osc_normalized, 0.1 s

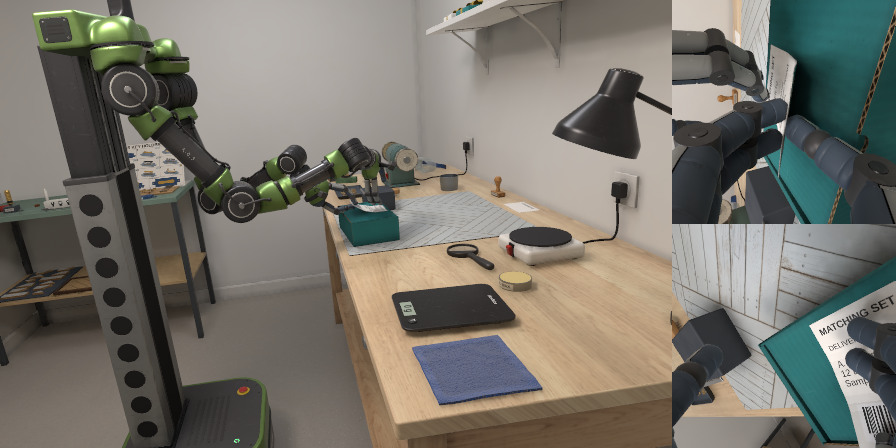R 718 28 997, 30 49 -82, -42 -71 -57, 84, tips 0 -51 146, 12 50 147, -12 50 147. L 617 -5 972, 90 6 -44, -44 -3 -90, 0, tips 0 9 146, 12 -6 147, -12 -7 147. Base. Camera 442 -1438 1323, 8 96 -28, 99 -11 -10

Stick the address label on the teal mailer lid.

[0.001, 0.004, -0.033, 0.000, 0.000, 0.000, -0.33, 0.000, 0.000, 0.000, 0.000, 0.000, 0.000, 0.000, 0.000, 0.000, 0.000, 0.000, 0.000, 0.000, 0.000, 0.000, 0.99, 0.000, 0.000, 0.000, 0.000, 0.000, 0.000, 0.000, 0.000, 0.000, 0.000, 0.000, 0.000]
